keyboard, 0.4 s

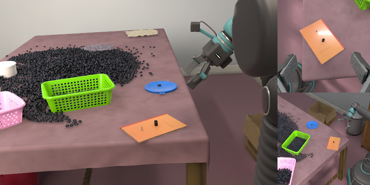R 120 312 921, -71 70 8, 4 -8 100, 96. Camera 465, -2 35 94, 100 6 0

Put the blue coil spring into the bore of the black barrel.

> a52 f21 s5 k1 q7 l14
